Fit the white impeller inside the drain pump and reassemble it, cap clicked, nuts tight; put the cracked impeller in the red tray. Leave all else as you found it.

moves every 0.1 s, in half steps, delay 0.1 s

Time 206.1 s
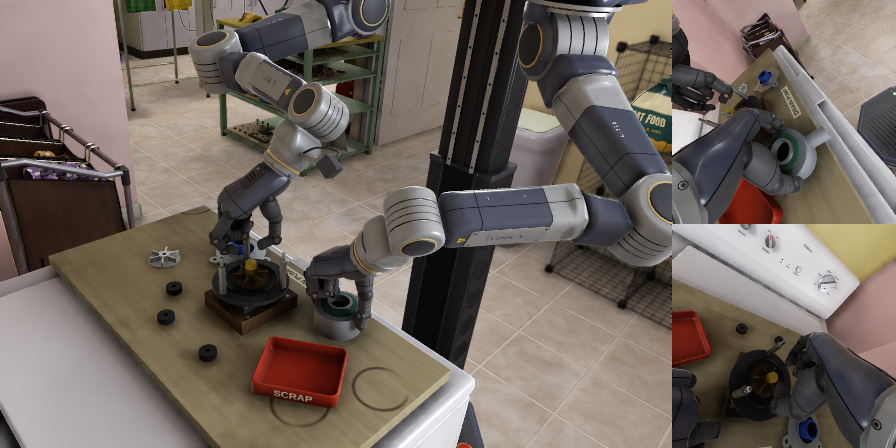C529 R473613417500600500408500460016t517525607i517569608m506543574r490540566l478539560e452559492 L509628408499600500572500430069t515495625i524412626m506412625r490457556l478458551e602573392

R501502501
hold
hold
hold
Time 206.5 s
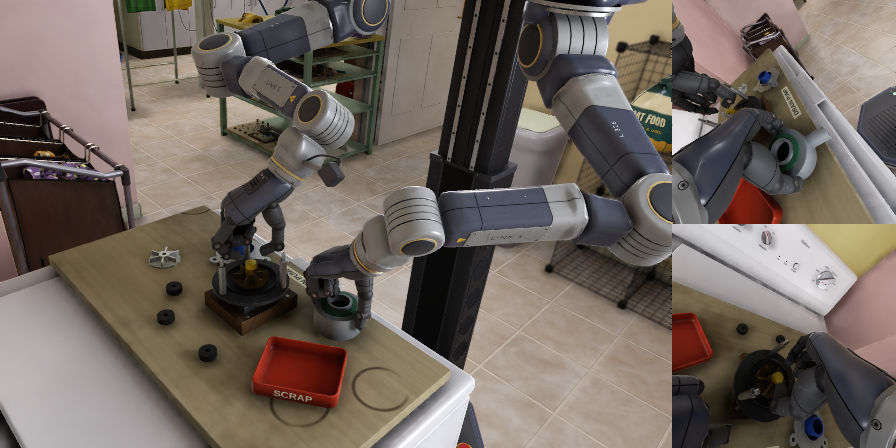C529 R474613417500600500408500460016t517525607i517569608m506543574r490540566l478539560e452559491 L509627408499600500572500430069t515495625i524412626m506412625r490457556l478458551e602573392

hold
R500500503 L499498504
R499500504
hold
R500498503
hold
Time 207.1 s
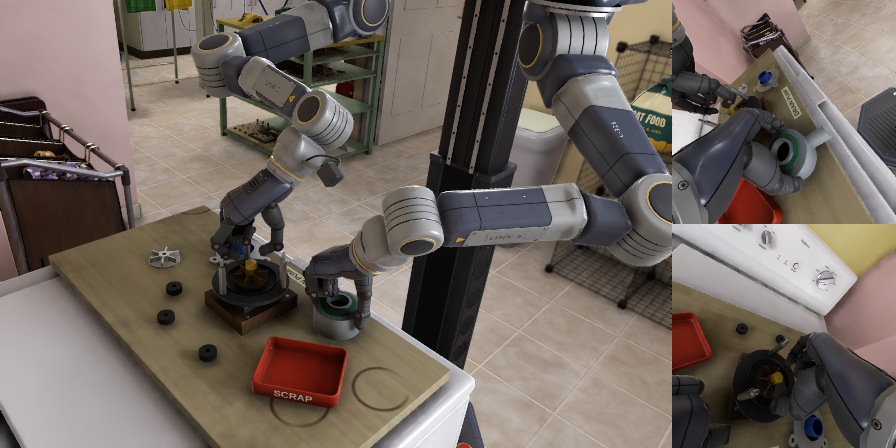C529 R473613417500600500408500460016t517525607i517569608m506543574r490540566l478539560e452559492 L508627409499600500572500430069t515495625i524412626m506412625r490457556l478458551e602573392

Lt501486500i500505500m499507500
Lt500494500i500502500m500503500
Lt500501500i500499500m501500500
Lt500502500i500498500m500498500
Lt500503500i500497500m500497500
Lt500503500i500496500m500496500
Lt500503500i500496500m500495500r500502502l500501501
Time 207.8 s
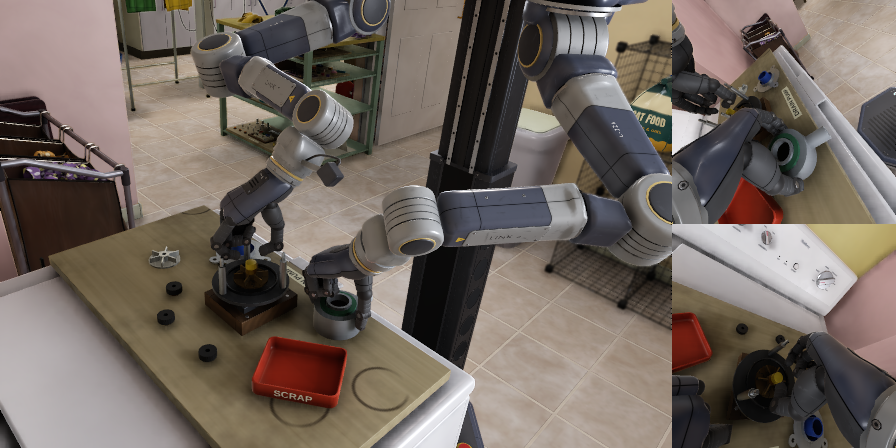C529 R473613417500600500408500460016t517525607i517569608m506543574r490540566l478539560e452559492 L508627409499600500572500430075t515499624i524409625m506409625r490457556l478458551e602573392

Lr500502506l501502505
Lr500501505l500501504
L500488503i500499500r500500503l500500504
L500472503r500500502l500501504
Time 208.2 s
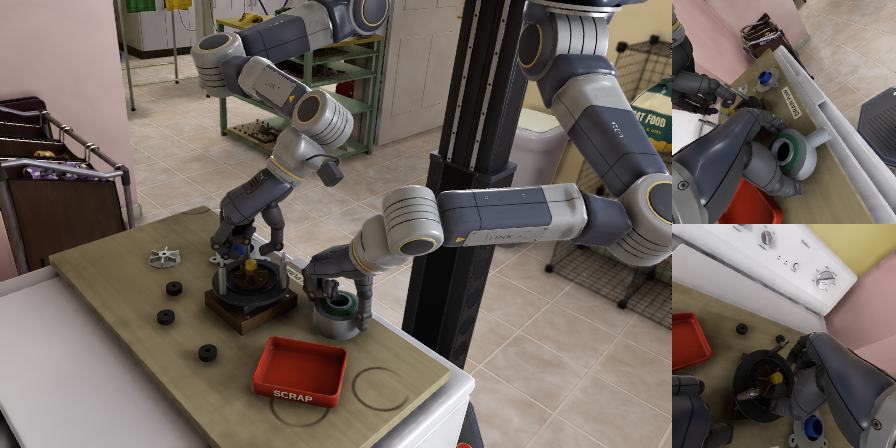C529 R473613417500600500408500460016t517525607i517569608m506543574r490540566l478539560e452559492 L508627409499600500572500430081t515501624i524406626m506405625r490459561l478460555e602572392

L499460501r500500502
L500456500503500503500r500500502l501501503
L496458490510500510500r500500502
L487464473517500517500r500500502
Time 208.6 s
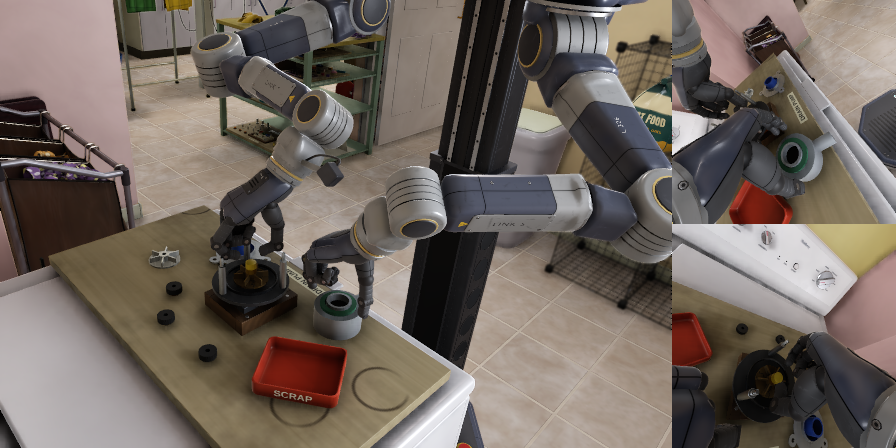C529 R473613417500600500408500460016t517525607i517569608m506543574r490540566l478539560e452559492 L508619408497600502572503430082t515501624i524405626m506405625r490459563l479461559e603571391

L480470460521500521500r500500502e494514506
L476476456523500523500e486516506
L474480455523502523500e477518506
L474484455521502524500e470516504
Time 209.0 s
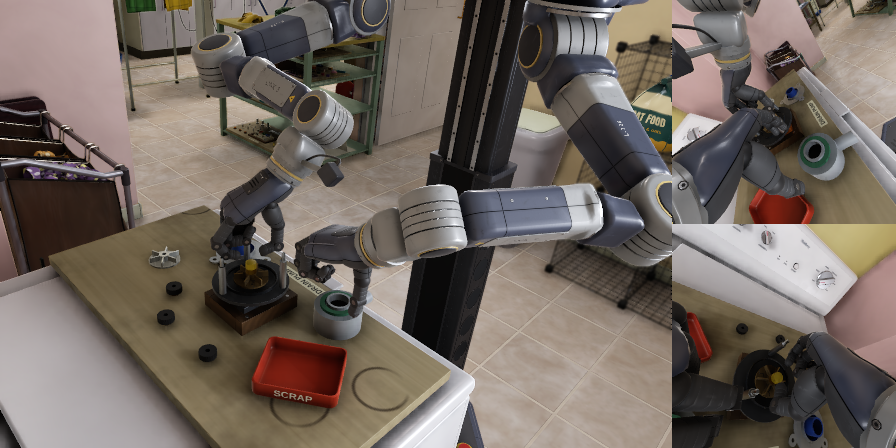C529 R473613417500600500408500460016t517525607i517569608m506543574r490540566l478539560e452559492 L503612400482597518569526433082t515501624i524405626m506404625r490460566l479461560e600574393

L473486456521500524500e465512502
L473488456523500523500
L477490460520500520500
L483492469516500515500
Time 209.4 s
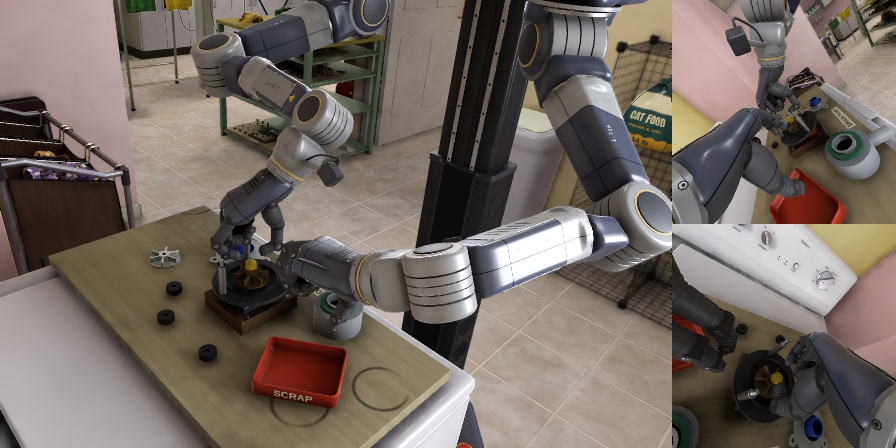C529 R473613417499600500408499460016t517525607i517569608m506543574r490540566l478539560e452559492 L496609390465587534562549439082t515501624i524405626m506404625r490460566l479461560e592577393

L490494482509500511500
hold
L500498503
hold
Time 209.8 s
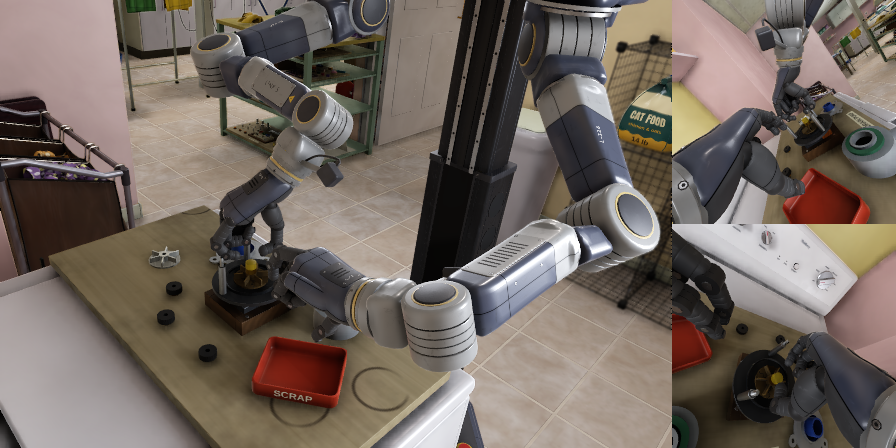C529 R473613417500600500408500460016t517525607i517569608m506543574r490540566l478539560e452559492 L494608386459582539558557442082t515501624i524405626m506404625r490460566l479461560e589577393

hold
Lt509495501i500495499m500499500
Lt537476499i500486496m500490500r500502509l500500502
Lt555448485i502467484m499471497r498488539l499498520
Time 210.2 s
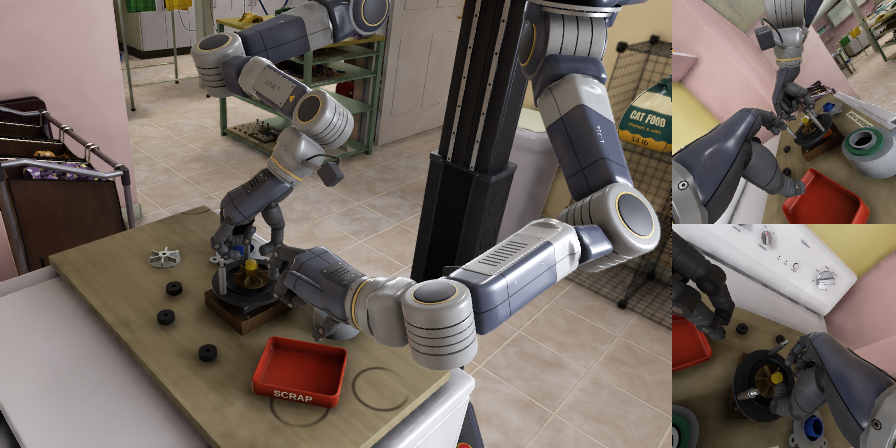C529 R473613417500600500408500460016t517525607i517569608m506543574r490540566l478539560e452559492 L494608386460583539558556442081t521498625i524402625m506404625r490460566l479461560e589577393

Lt545427465i502465480m498452483r493442552l490472542
Lt508423454i502472479m498457478r493399521l482429530
Lt483445465i501485487l481426505
Lt490477483i500493493m500492492l490457491
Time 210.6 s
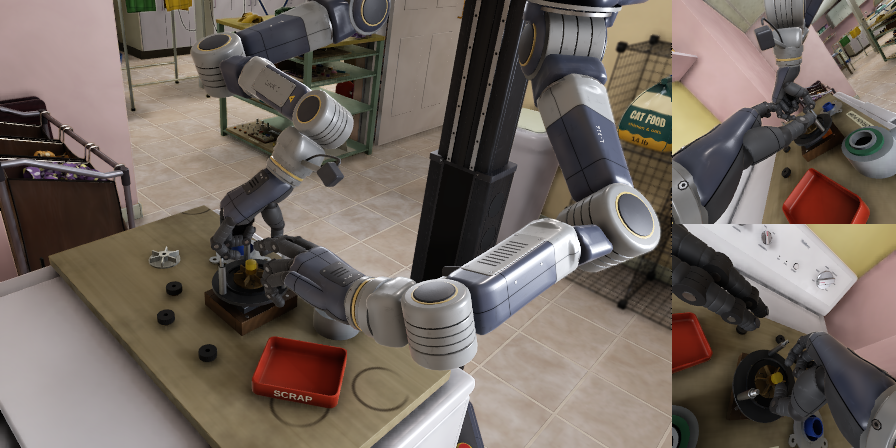C529 R473613417500600500408500460016t517525607i517569608m506543574r490540566l478539560e452559492 L494608386460583539559556442042t573413585i526362602m504351607r483380616l465411604e589577393

Lt494495498i498503504m500501500r500492493l497487492
Lt498510508i492528522m499525516r501512508l499499499
Lt489523513i491561529m499577517r503560516l504526511
Lt479535509i494577519m501599480r506591486l513564501
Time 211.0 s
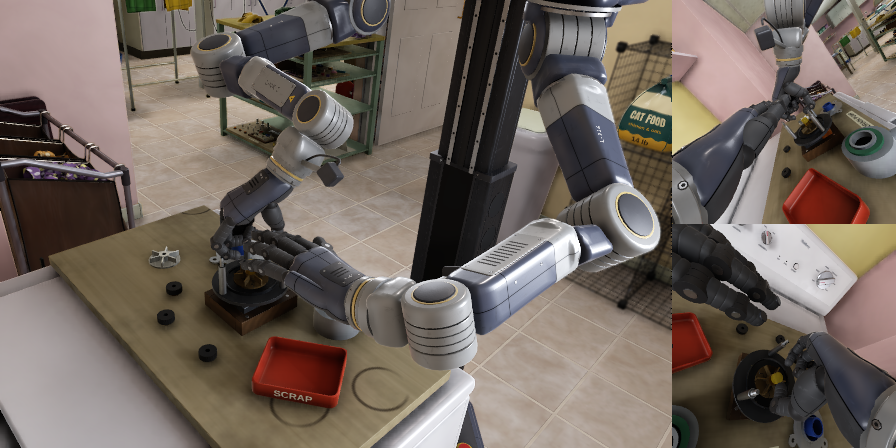C529 R473613417500600500408500460016t517525607i517569608m506543574r490540566l478539560e452559492 L494608386460583539559556442020t560406583i521376615m504366617r484371611l459387594e589577393

Lt468542497i498558504m503572451r506576452l517569473
Lt473532492r504534450l511543457
Lt483517495i500510498l507512471
Lt494507497i500504499r500500493
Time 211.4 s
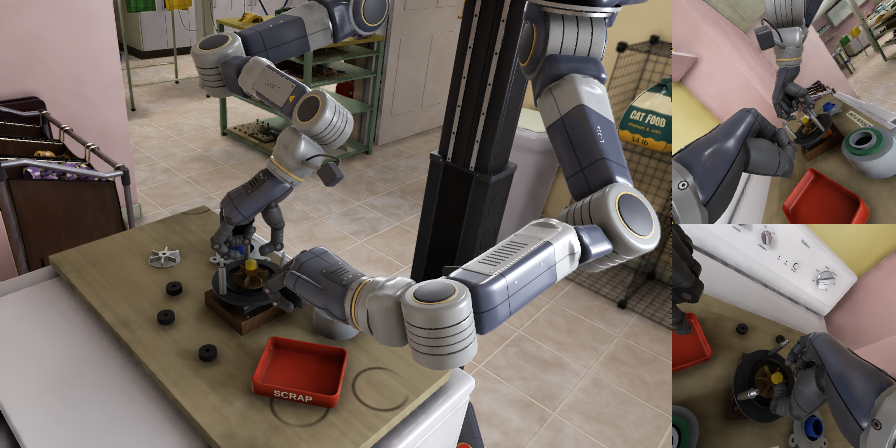C529 R473613417500600500408500460016t517525607i517569608m506543574r490540566l478539560e452559492 L494608386460583539559556442000t526450583i517446626m506456576r490460570l477461567e589577393

Lt497504498i500505499l501500495
R501506504 L493498513501500501500t498503498i501505499
R501514504 L482498527503500503500
R501520504 L468500547504500504500e487512507
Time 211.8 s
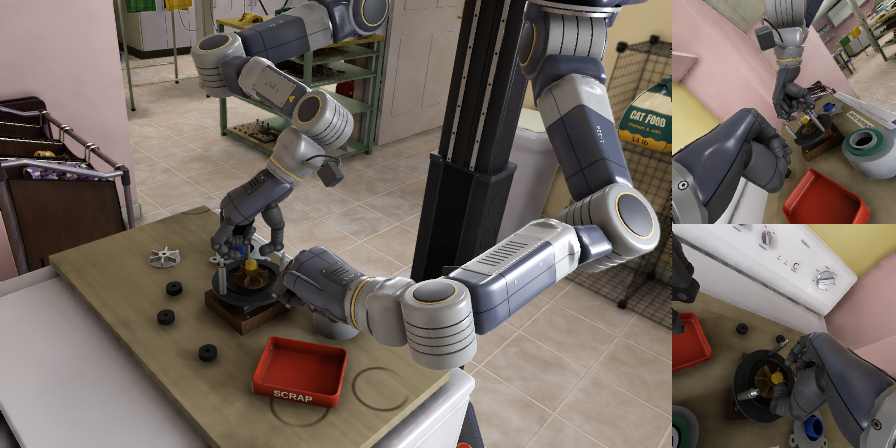C529 R474614418500600500408500460016t517525607i517569608m506543574r490540566l478539560e452560492 L493608388459582540558557442000t522455580i517451625m506456574r490460566l478462560e588578394

R500518503 L456500564506500506500e483516511
R500512503 L449504574507500507500e476524518
L447508577509500508500e472526523
L455516565509500508500e473524521
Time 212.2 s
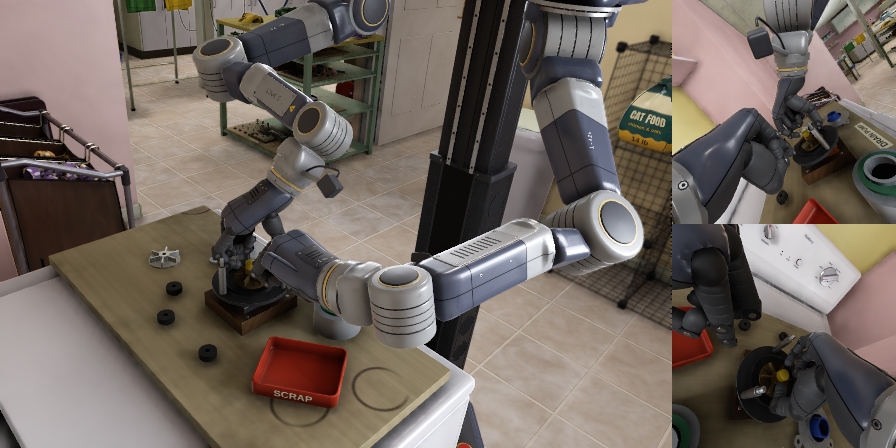C529 R474618418500600500408500460016t517525607i517569608m506543574r490540566l478539560e452561492 L483609401456578544555562445000t521456580i518453624m506456574r490460566l478462559e584583397

L468524550507500507500
L482526530
L494524511
L501516501
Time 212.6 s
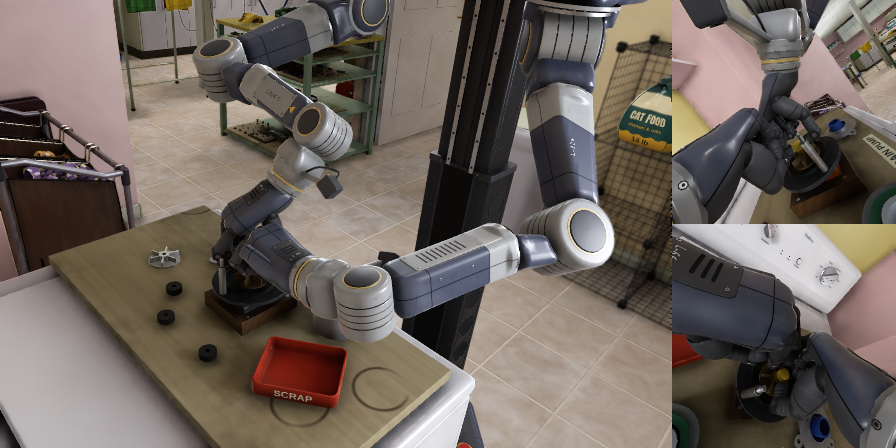C529 R473618418500600500408500460016t517525607i517569608m506543574r490540566l478539560e452561492 L476614410453574547553567448000t521456580i518453624m506456574r490460566l478462559e581586401

L503506503
hold
hold
Rt500501500i500498500 L500504503
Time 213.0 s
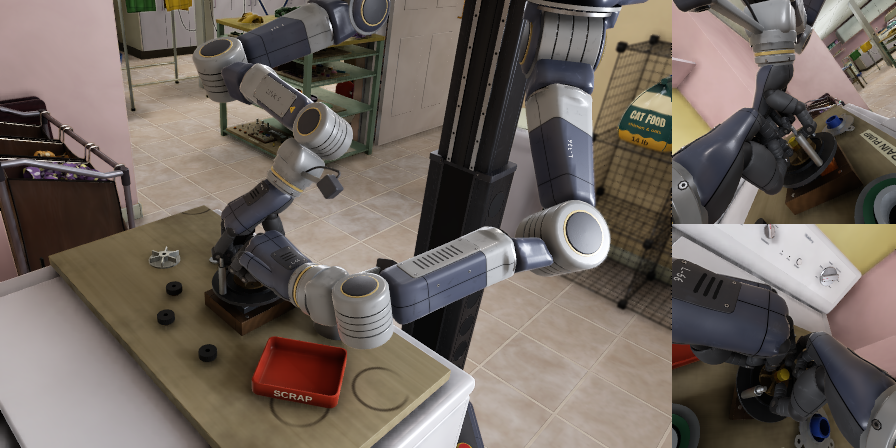C529 R474618418500600500408500460016t517525607i517569608m506543574r490540566l478539560e452561492 L476616410453574547553567448000t521456580i518453624m506456574r490460566l478462559e581587401

Rt500505500i500495500 L499510501
L500512503
Ri500495500 L501510501
Ri500495500 L501508501
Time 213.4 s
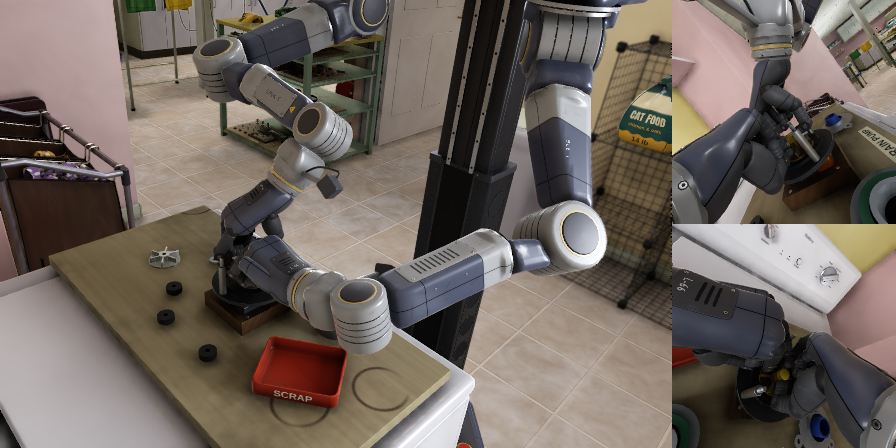C529 R473618418500600500408500460009t517530607i518564608m506543574r490540566l478539560e452561492 L476618410453574547553567448000t521456580i518453624m506456574r490460566l478462559e580587402

Rt500501500i500495500 L501506501
Rt501502500i501495500 L501506501
Rt500503500i500499500 L500504503
Rt500501499i500499499 L501506504i499499500
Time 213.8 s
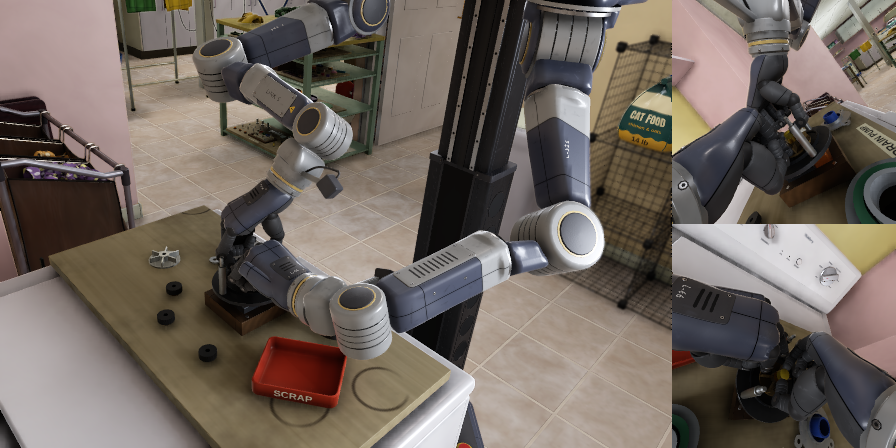C529 R473618418500600500408500460005t518532607i518560609m506543574r490540566l478539560e452561492 L476620410453574547553567448000t521456580i518453624m506456574r490460566l478462559e579588402

Rt500502498i501496497m500500499r500500499l500500499 L501508504
Rt501505497i502492496m500500497r500500497l501500497 L500506503i499498501
Rt501507497i502491496m500500497 L500504503500500500500
Rm500500497r500500497l501501497 L500504503
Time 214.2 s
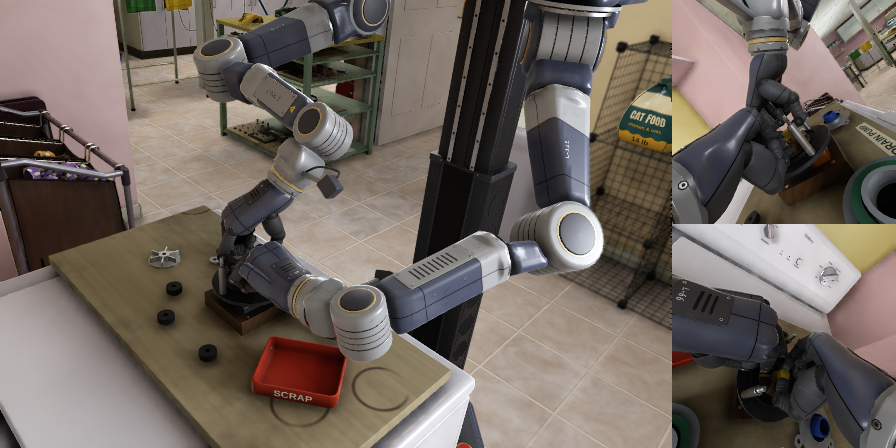C529 R473618418500600500408499460003t518533606i519559607m506543572r490540563l479539557e452561492 L476620410452574547553567448000t521456580i517452625m506456574r490460566l478462559e579588402

Rt501508497i501491496m500500497r500500497
Rm500500497r500500497l500500498 Li500501500
Rm500500497r500500497l500500498 L500508503
Rm500500497l500500498 L500512503
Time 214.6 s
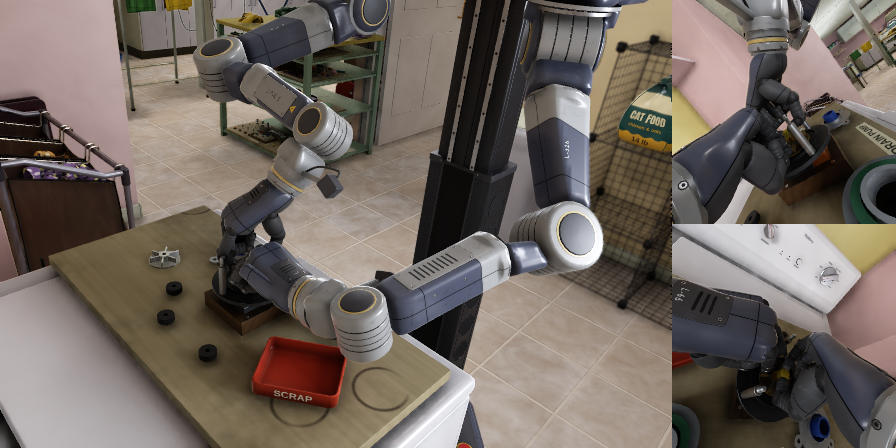C529 R474618418500600500408499460003t518533606i519559608m506543568r490540560l479540554e452561492 L476620410452574547552567448000t521456580i517451625m506456574r490460566l478462559e579588403

Rm500500497r500501497l500501498 L499514504
R501498501 L500518506
R501496501m500501498l500501498 L500520506i500502499
R501494501m500501498r499501499 L499522504i500503499
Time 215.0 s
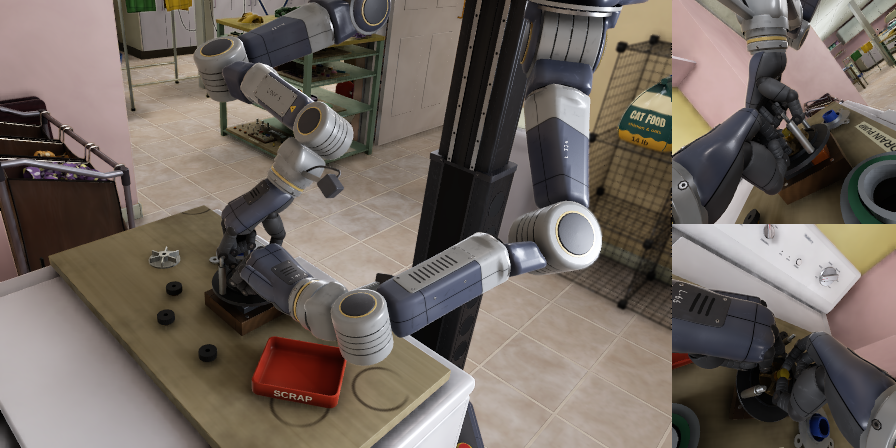C529 R474617418499600500408499460003t518533606i518559608m506544565r490541557l478541552e452561492 L476621410451573548552568448000t521456580i517449625m506456574r490460566l478462559e579588403

L497522506
R500496503 Li501505498
R499498501m500501499r500502499l500501500
hold
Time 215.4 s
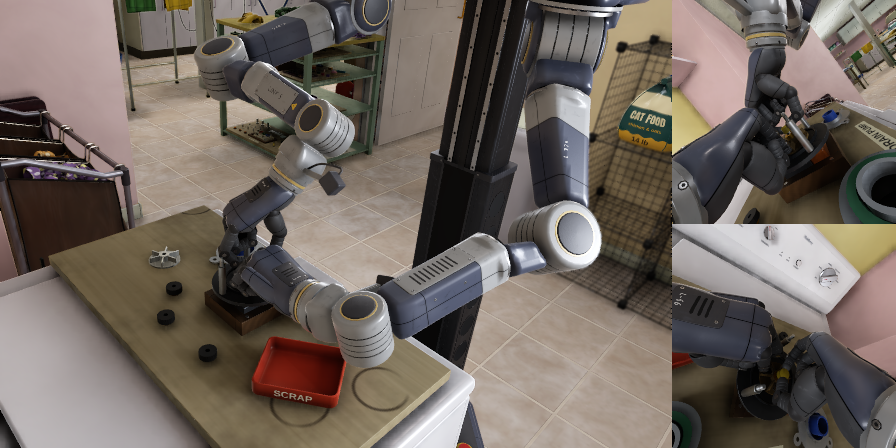C529 R474617418500600500408499460004t518533606i519559608m506545563r490542556l478542551e452561492 L476621410451573548552568448000t521456580i517449625m506456574r490460566l478462559e578588403

hold
hold
L499522507
Li501505498
R496500501 Li501506498
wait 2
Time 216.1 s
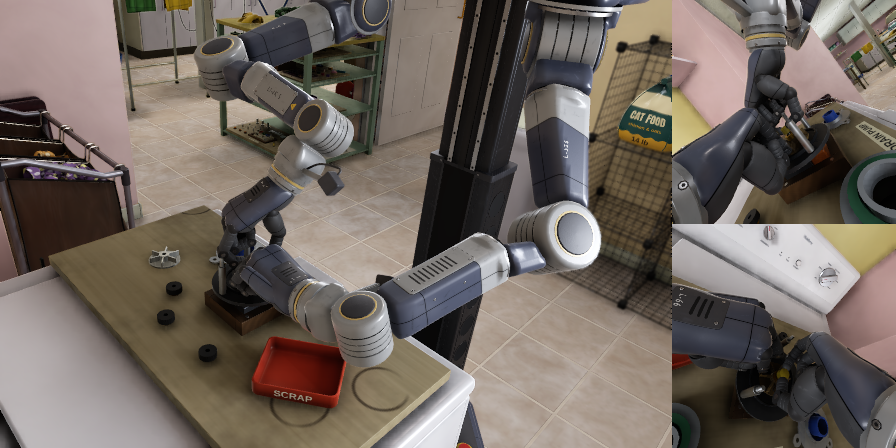C529 R474617418499600500408499460004t518533606i519559608m506545562r490543556l478542551e452561492 L476621410451573548552568448000t521456580i517450625m506456574r490460566l478462559e578588403

Li501507498
hold
Li501508497
R499502501 Li501510496
R499506501 L497524506
R499506501 L497526506i501509496
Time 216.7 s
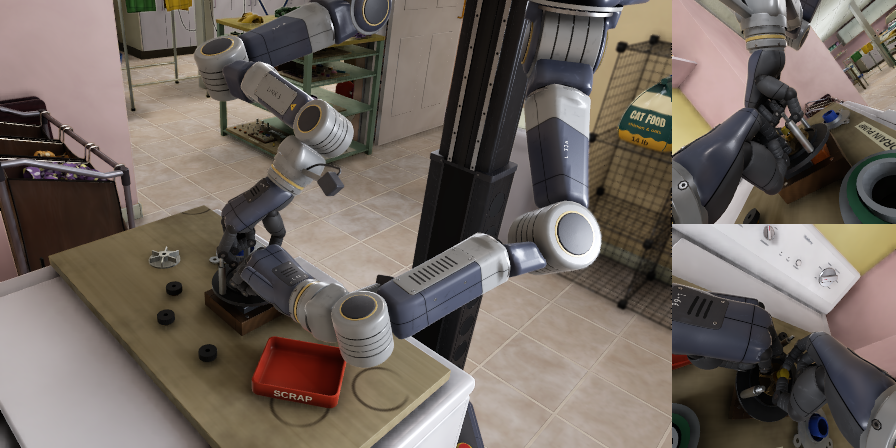C529 R474617418499600500408499460004t518533606i518559608m506545562r490543556l478542551e452561492 L476621410451573548551569449000t521456580i517449626m506456574r490460566l478462559e578588403

L497528506i502513495
R499500501 L496530507i502513495
R499498501 L496532507i502514495
R499496501 Li503515495
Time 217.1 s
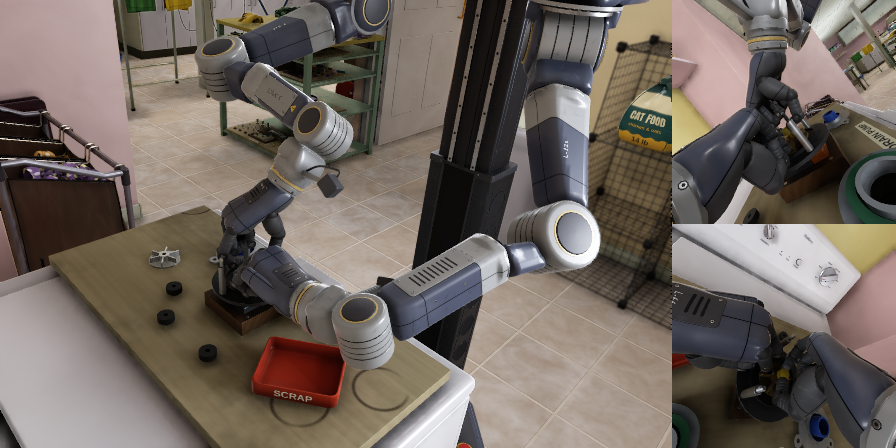C529 R474617418499600500408499460004t518533606i518559608m506545562r490543556l478542551e452561492 L476621410451572548551569449000t521456580i516447626m506456574r490460566l478462559e578588403

R499496501 Li503517494
Li503515494
R497498500 Li502516494
Li502516493
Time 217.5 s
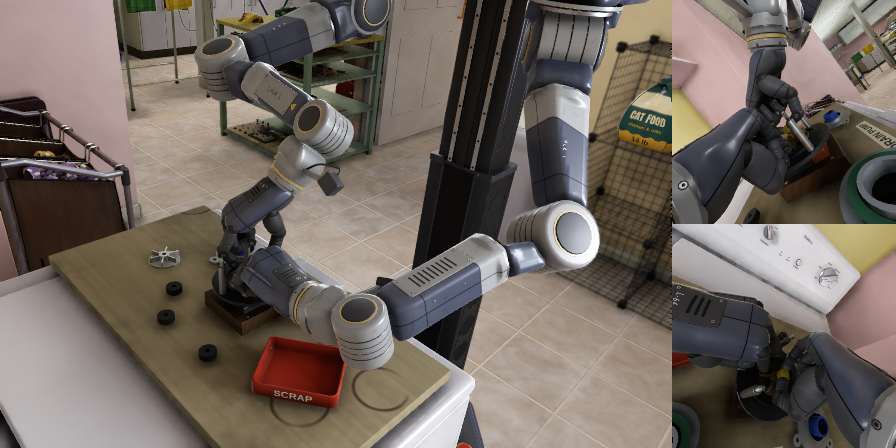C529 R474617418499600500408499460004t518533606i518559608m506545562r490543556l478542551e452561492 L476621409450572548551569449000t521456580i519447626m506456574r490460566l478462559e578588403

Li500517493
Li500518493
R497502503
R496508501 L497534508i504518493
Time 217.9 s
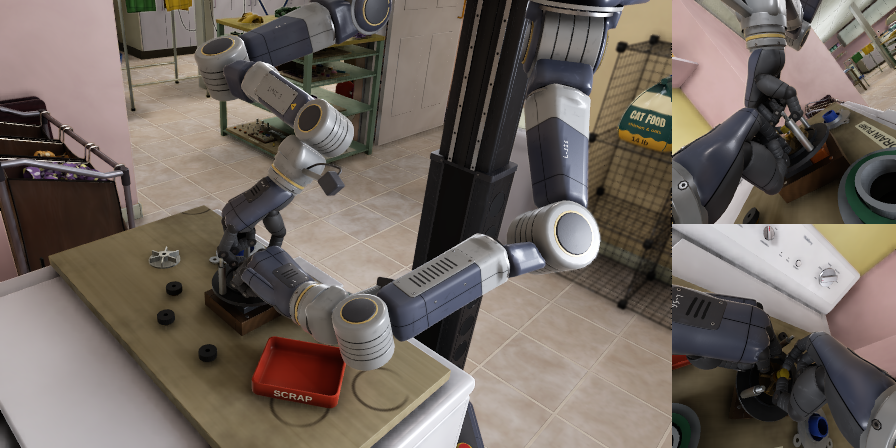C529 R474617418499600500408499460004t518533606i518559608m506545562r490543556l478542551e452561492 L476621410451572548551569449000t521456580i516449626m506456574r490460566l478462559e578588403

L497536508i504519492
L499538507
L499540507i504519492
R499498501 Li504520491
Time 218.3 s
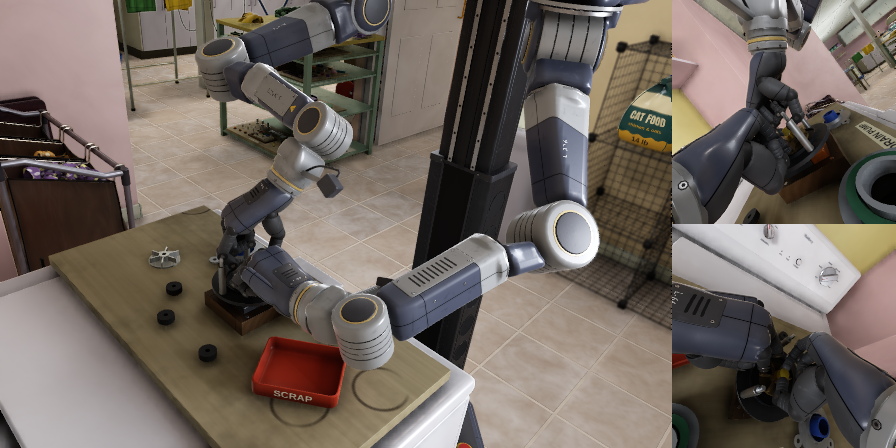C529 R473618418499600500408499460004t518533606i518559608m506545562r490543556l478542551e452561492 L476621410450572548551569449000t521456580i517448626m506456574r490460566l478462559e578588403

R499496501 L497542508i505521491
R499496501 Li505522490
R497496500
Li505523489
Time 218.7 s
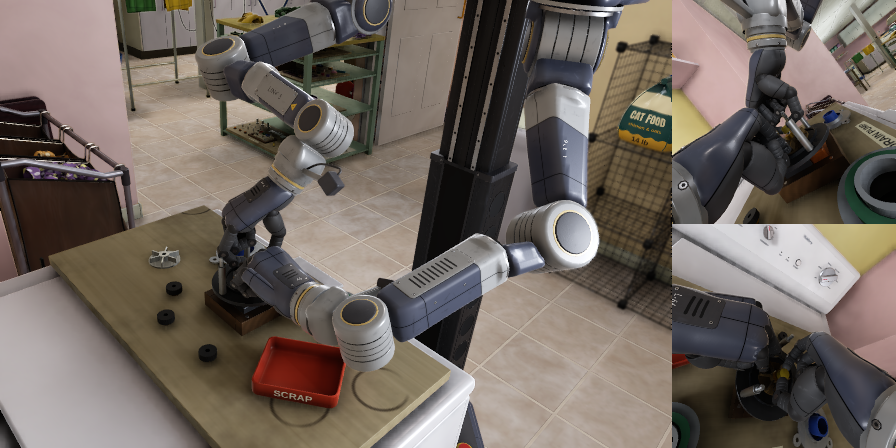C529 R474617418499600500408499460004t518533606i519559608m506545562r490543556l478542551e452561492 L476621410450572549551570449000t521456580i516448626m506456574r490460566l478462559e578588403

Li505524489
R497502500
hold
Li506525489
Li506525488
R496502499 Li506527487
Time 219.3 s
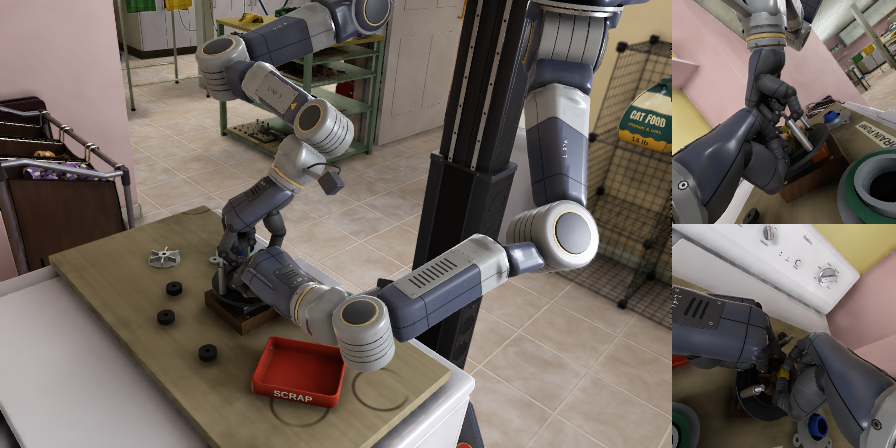C529 R474617418499600500408499460004t518533606i519559608m506545562r490543556l478542551e452561492 L476621410450572549551570449000t521456580i517449625m506456574r490460566l478462559e578588403

hold
Li507527487
R497502500 Li507527486
hold
L499540507
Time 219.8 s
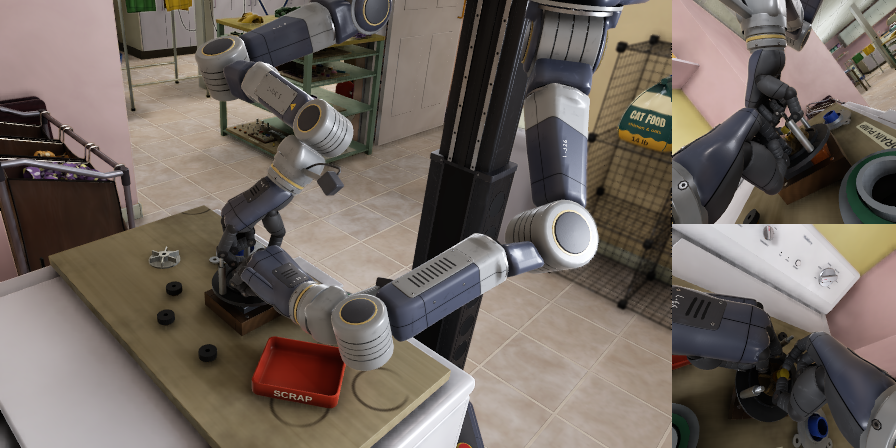C529 R473617418499600500408499460004t518533606i519559608m506545562r490543556l478542551e452561492 L476621410450572549551570449000t521456580i517451625m506456574r490460566l478462559e578588403

L500528506i507526486e500498497
R497498500 L500514506i507527486e506496494
R494482500 L500502506i507526486e507496496
R487470501500496500500 L504492504
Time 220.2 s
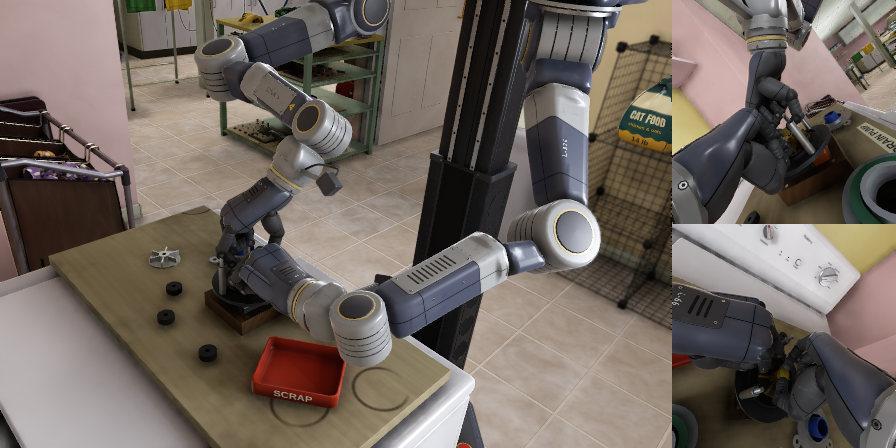C529 R473617418500600500408500460004t518533606i519559608m506545562r490543556l478542551e452561492 L475620410451573548552568449000t521456580i518455623m506456574r490460566l478462559e579587402

R460482503500490500500 L510492501i506521487
R429504506500486500500e469488551 L513498504i505516489
R408524510500482500500e468490564 L511498508i503510493
R400534510500478500500e473498564 L513500510i503508495
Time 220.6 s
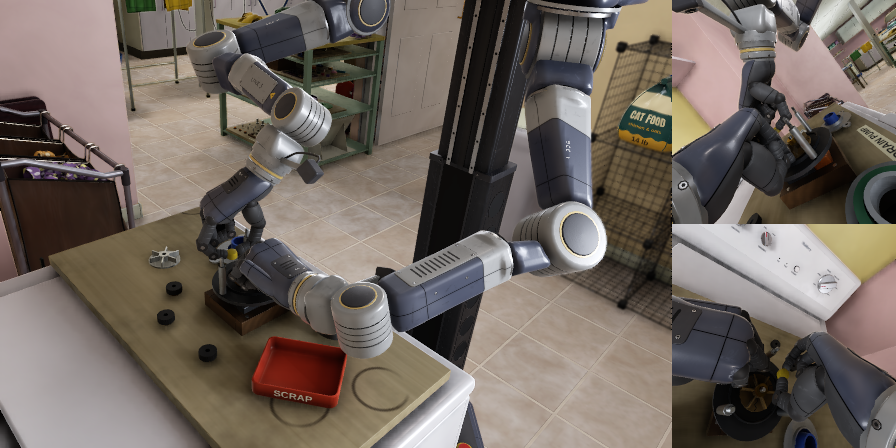C529 R461615418500600500412500453004t518533606i519559608m506545562r490543556l478542551e446558502 L477619411452574547552567448000t521457581i520467618m506456574r490460566l478462559e581588402

R398542509500478500500e480504559 L513502510i501503499
R402546507499480499500e487506550 L513502510i500501500
R405548507497480500500e493508538 L511500508i502505497
R411550507499480501500e497510528 L506498506i501503499
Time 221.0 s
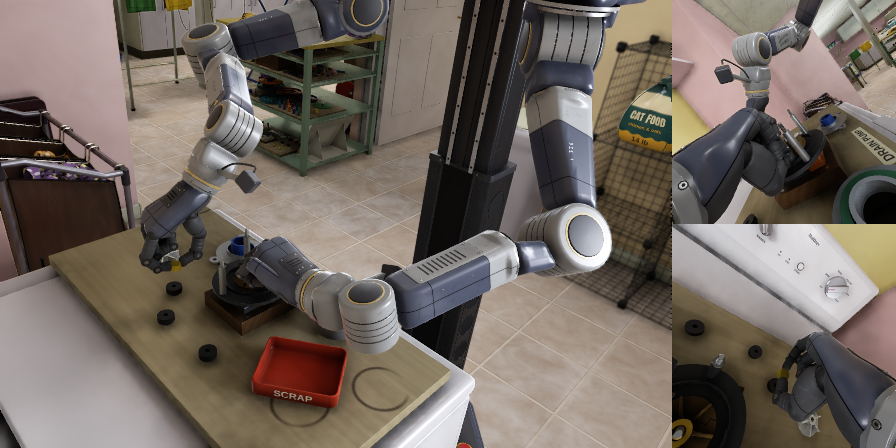C529 R439624419501600500421501439004t518533606i519559608m506545562r490543556l478542551e443559513 L479619412452574547553567448000t521457581i519463620m506456574r490460566l478462559e584589403

R428548507500482500500e501512516 Li500498501
R449544506500486500500e504514504 L503498503i499497502
R475536503499492501500e506514497 L503484503i499496502
R496526501e506512494 L504468501499498499500i499496502
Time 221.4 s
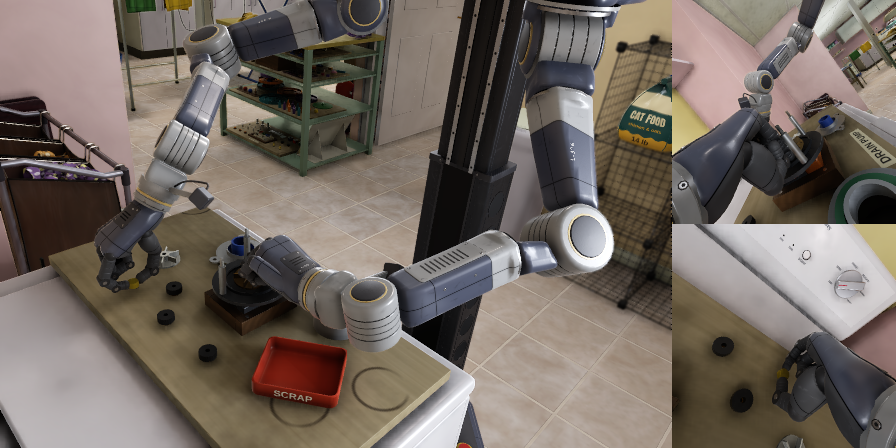C529 R424635421500600501429501430004t518533606i519559608m506545562r490543556l478542551e443561516 L479618413452574547553567448000t521457580i518458622m506456574r490460566l478462559e584589403

R503512500 L514458491493492493500i500497501
L524454482487484487500i500498501
Rt500506497i502490495 L534456474486478483500
L541460467484476482500i499498501e558470481
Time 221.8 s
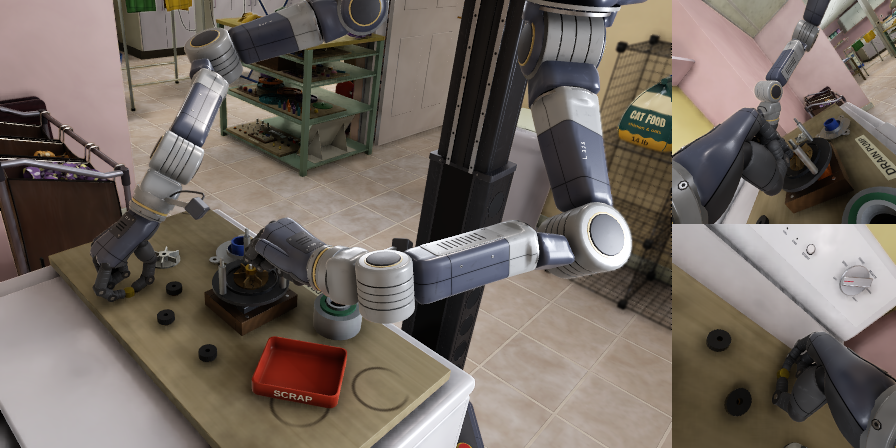C529 R424637420500600500429500429004t518533606i519559608m506545562r490543556l478542551e444562515 L483609410454580538562560448000t521456580i518455624m506456574r490460566l478462559e593586401

L545464463486476480500i499498501e556462477
L548468460487476479500e551458477
L546472459489476477500
L546474459489476477500
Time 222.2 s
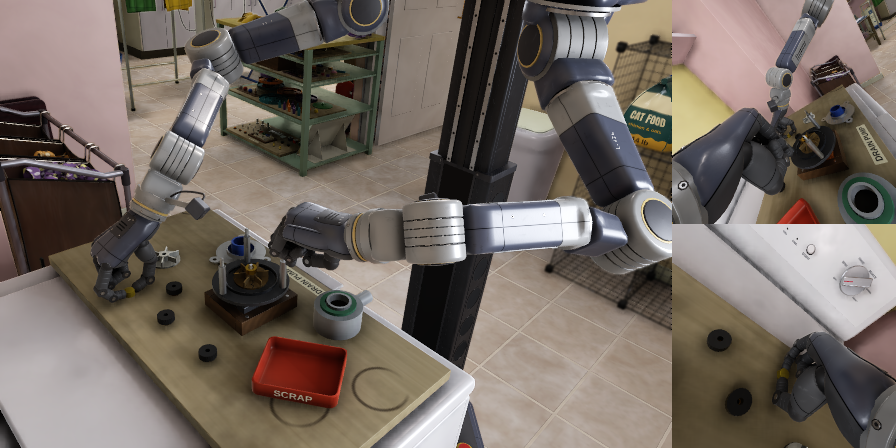C529 R424637420500600500429500429004t518533606i520559608m506545562r490543556l478542551e444562515 L493602400462590521579543456000t521456580i517453624m506456574r490460566l478462559e606577396

L546478459489476477500
L546478459490476476500e532442479
L546478459491476475500
L546478459493476473500
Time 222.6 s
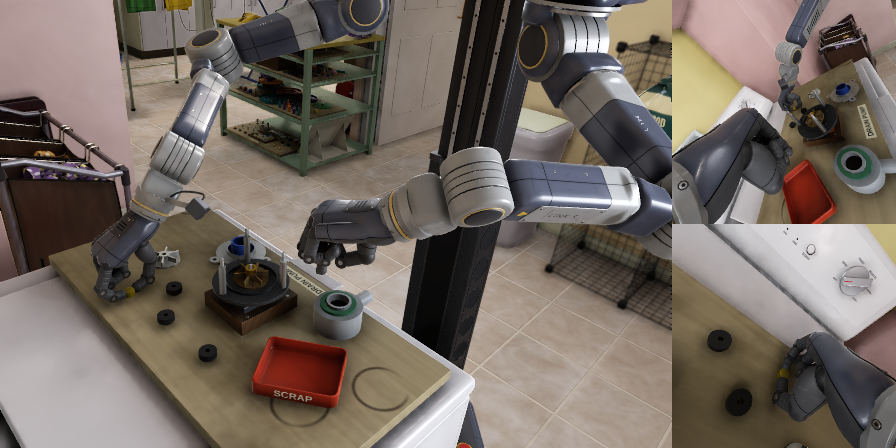C529 R424637420500600500429500429004t518533606i520559608m506545562r490543556l478542551e444562515 L504597390477597507592525470000t521456580i517452624m506456574r490460566l478462559e614565392

L545480457494476475500
L545482457496478476500e513446484
L538484464497482480500e510452487
L528488474497486486500
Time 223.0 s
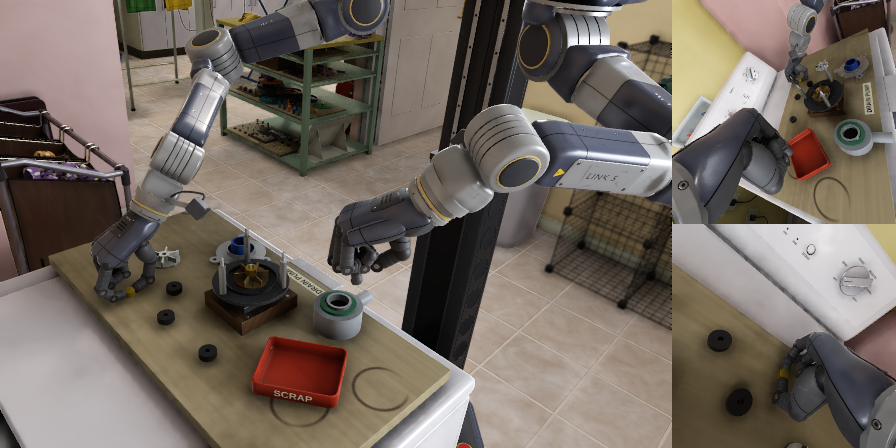C529 R424637420500600500429500429004t518533606i520559608m506545562r490543556l478542551e444562515 L514594380494600501599506486000t521456580i517452624m506456574r490460566l478462559e618554389

L514494489497492492500
L504498499
hold
hold
